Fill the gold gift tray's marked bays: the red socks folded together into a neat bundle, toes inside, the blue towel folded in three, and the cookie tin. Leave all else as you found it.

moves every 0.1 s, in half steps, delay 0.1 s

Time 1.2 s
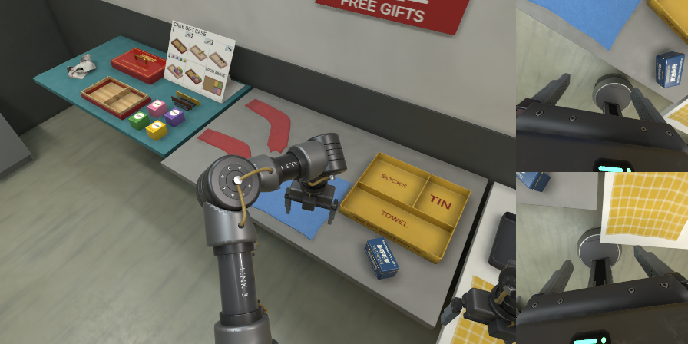C548 R606688305500600500595500468110e656593273 L527696384500600500594500467110e480613345

hold
R500494500 L500494500
R500480500e500482500 L500480500e500482500
R500464500e500464500 L500462500e500464500
R501454498e499452502 L501452498e500452500
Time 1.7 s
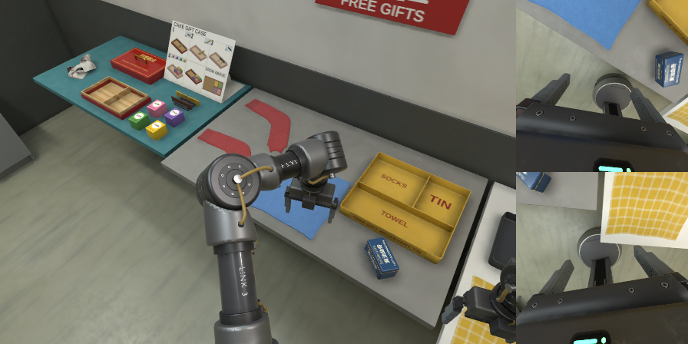C548 R606685305500600500595500468110e656589273 L527692384500600500594500467110e480610345

R499458497e500454504 L501458498e499454502
R500468500e501466503 L500470500e499466502
hold
hold
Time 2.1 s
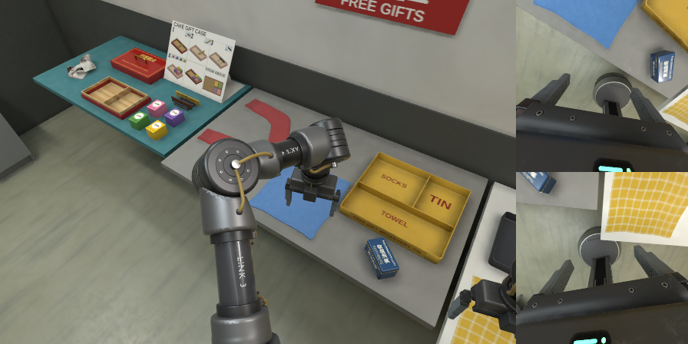C548 R606678305500600500595500468110e656583274 L527686384500600500594500467110e480603345

R500500500
hold
hold
hold
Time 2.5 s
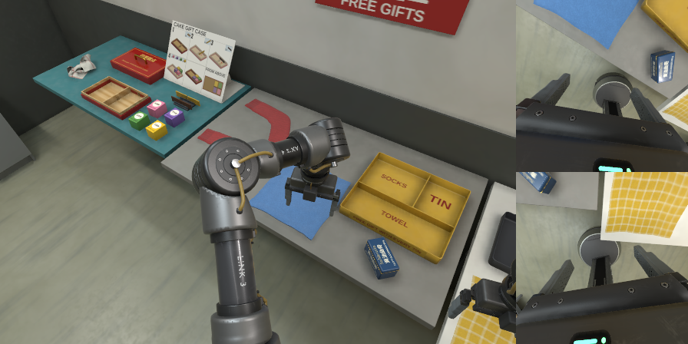C548 R606678305500600500595500468110e656583273 L527686384500600500594500467110e480603345

B500500503
B500500512
B500500523
L496498498 B500500535
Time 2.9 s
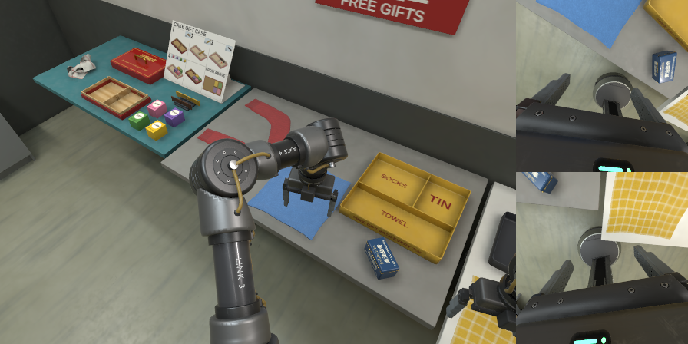C548 R604679307499600500596501471110e654583277 L523685384500600500595500470110e476603343

R496498500 B500500544
L496500500 B500500554
R497500501 B500500562
L498500499 B500500569
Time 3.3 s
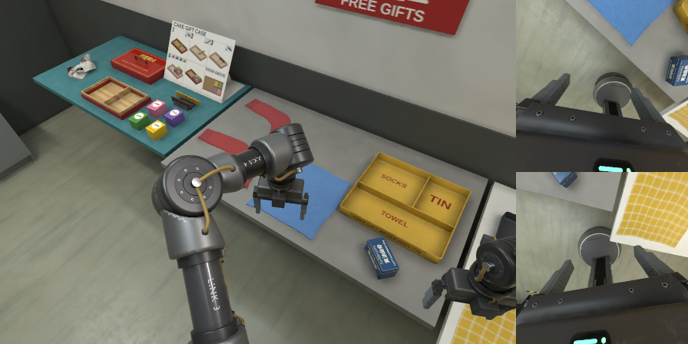C548 R591678314499600500599500485110e646583292 L499685378500600500599500485110e460603331

B500500575
L496498498 B500500580
B500500582
R498498499 B500500582
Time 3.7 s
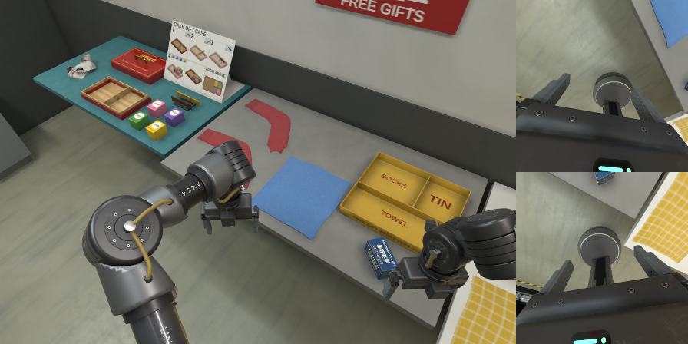C548 R570679322500600500600500508110e629583312 L466685363500600500600500507110e438603308

L501500498 B500500583
B500500581
R501500498 B500500578
B500500572
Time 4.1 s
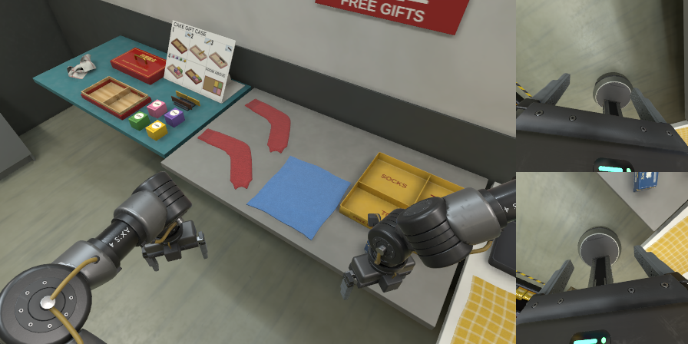C548 R547678324500600500595500531110e606583329 L437686340500600500595500530110e422603280

B500500566
L504498502 B500500559
B500500548
B500500539
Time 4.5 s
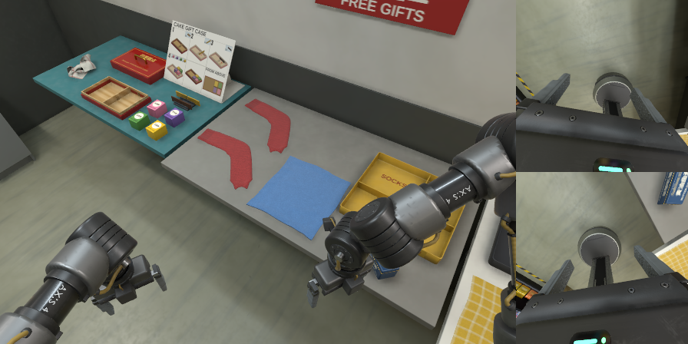C548 R531678322500600500588500547110e588583337 L419685319500600500589500546110e415603258

R504500502 L504500502 B500500529
B500500518
R504500502 L503500504
B503500500
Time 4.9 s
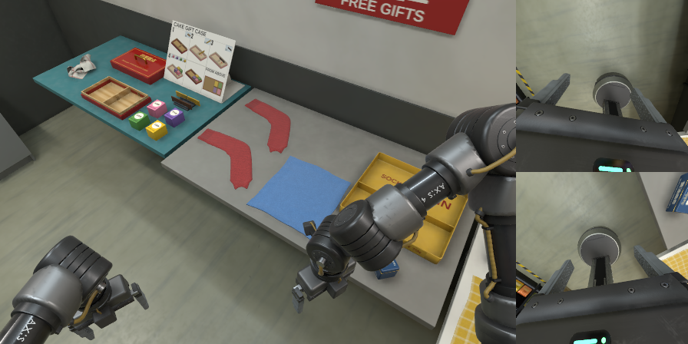C548 R525678321500600500585500552110e582583340 L414686311500600500586500552110e414603250

B509500498
B516500497
B522500497
R496502503 B528500496
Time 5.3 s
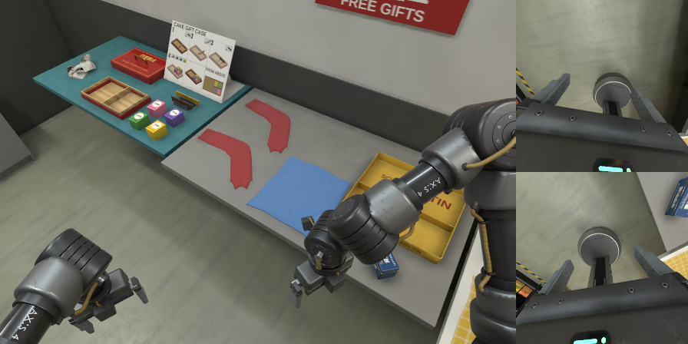C548 R523678326500600500586500552110e580583344 L412685317500600500586500551110e411603256

B535500495
B540500494
B546500494
B550500493
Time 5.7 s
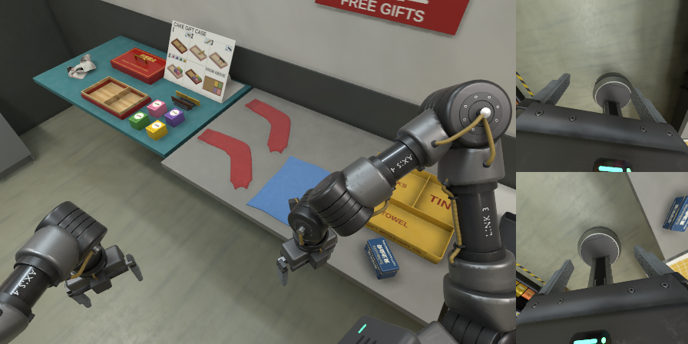C548 R516678340500600500586500550110e573583358 L405685333500600500587500550110e403603272

B556500492
B560499492
B564499492
B567499492
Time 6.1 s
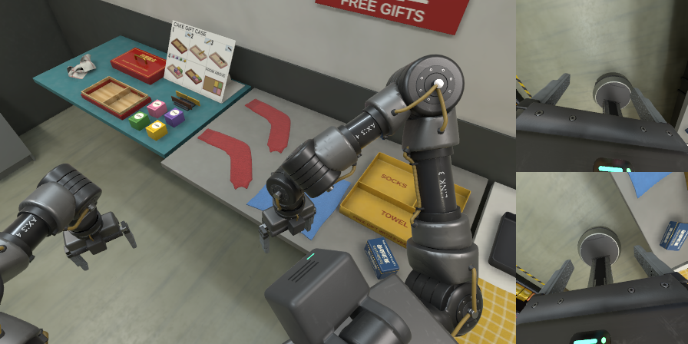C548 R507678362500600500588500548110e563583378 L395685358500600500588500548110e392603297

B569500493
B573499491
B573499490
L502500501 B576499490
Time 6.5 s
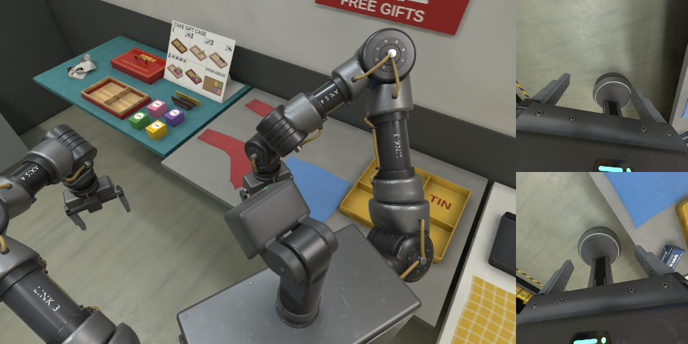C548 R495678389500600500589500546110e552583404 L383685388500600500589500545110e379603327

B576500492
B576499491
B576499490
B575499491
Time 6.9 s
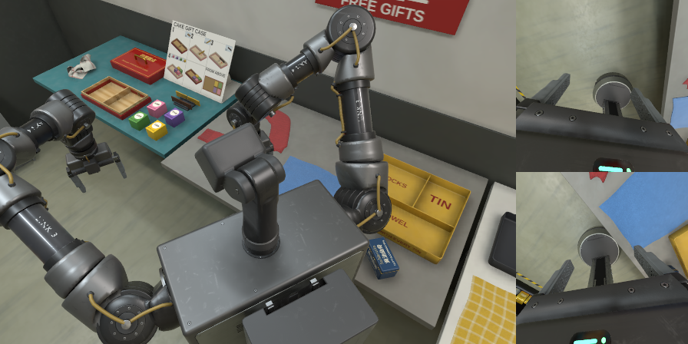C548 R483679419500600500590500543110e541583431 L372686420500600500590500543110e365603359

B575500492
B571500491
B571499490
B568499490
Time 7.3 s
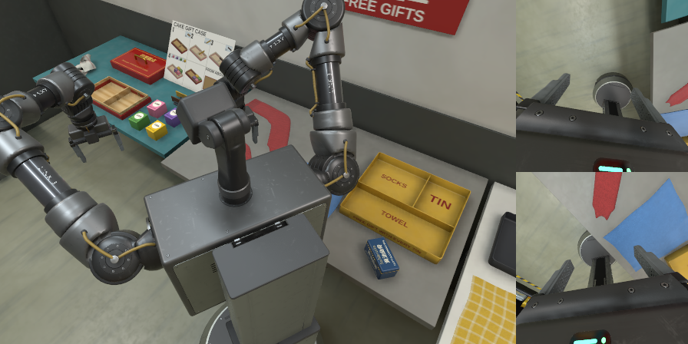C548 R473679446500600500591500541110e531583457 L361686451500600500591500540110e353603390

B564500493
B560500494
B555500492
B551499492
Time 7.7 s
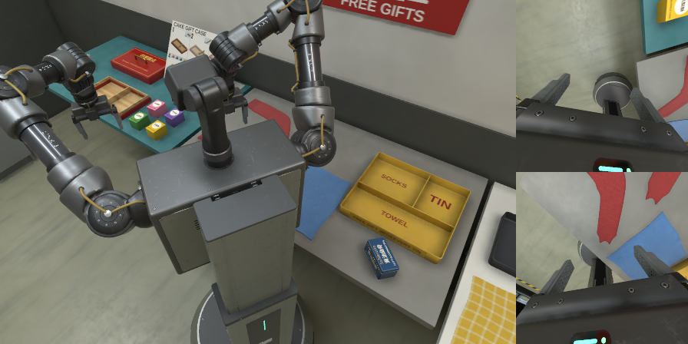C548 R465679470500600500592500539110e523583480 L353686477500600500592500539110e344603416

B546500494
B541500495
B535500496
B529500495
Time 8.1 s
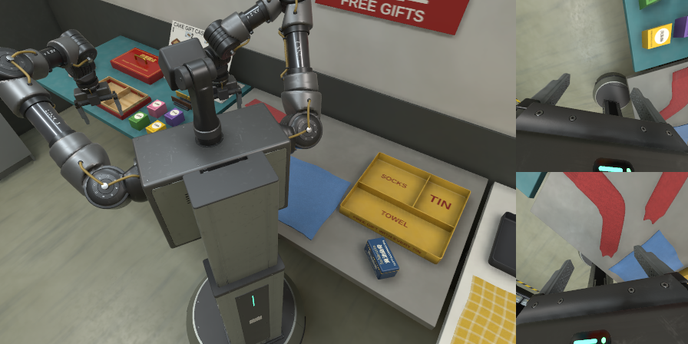C548 R460679487500600499593500537110e518583495 L348686495500600500593500537110e338603435

B523500497
B517500498
B510500499
B504500499
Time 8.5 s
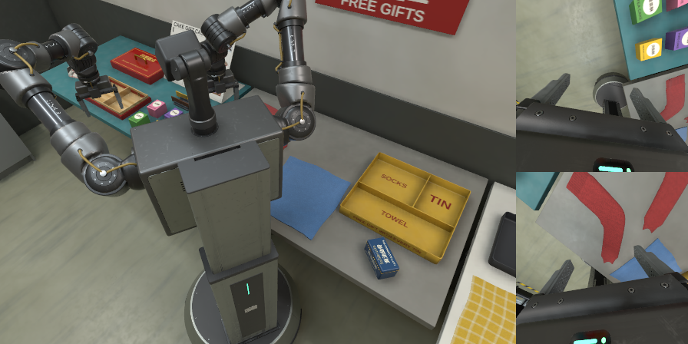C548 R458679494500600499593500537110e516583502 L346686503500600500593500536110e336603442

B500500494
B500500484
B500500472
B500500462
